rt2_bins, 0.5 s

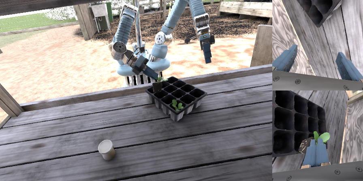R 618 -2 588, 32 73 -60, 52 39 76, 4. L 565 308 614, 70 -5 -72, -61 49 -62, 94. Camera 1190 -121 931, -81 2 -59, 11 99 -12

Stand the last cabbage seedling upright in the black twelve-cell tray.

0 142 188 126 127 128 192 241 128 128 128 128 128 128 0
